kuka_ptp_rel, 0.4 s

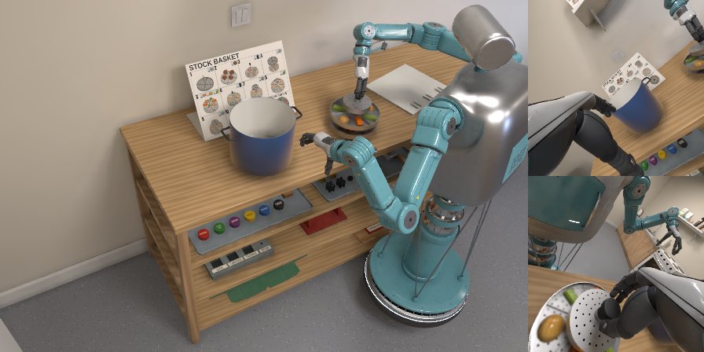R joints 93 10 -79 69 116 -82 -67, 467 32 1013, 0 0 -100, -57 82 0, 43, tips 15 18 125, 24 76 125, 6 76 126. L joints -13 44 80 122 90 -97 -19, 292 520 1092, 34 -6 -94, -92 16 -34, 96, tips 15 12 123, 21 -106 124, 4 -106 125. Torso joints 298. Base. Camera -350 1477 2128, 47 -53 -70, -72 -69 3

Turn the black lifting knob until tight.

R: PTP_REL {A1 0.00, A2 -0.08, A3 -0.01, A4 -0.11, A5 -0.01, A6 -0.01, A7 -0.03}
R: GRIP(29.5)
R: SET_thumb({thumb_x -0.1, thumb_y 5.1, thumb_z 0.0})
R: SET_index({index_x -0.5, index_y -7.1, index_z 0.1})
R: SET_middle({middle_x 0.0, middle_y -6.9, middle_z -0.4})
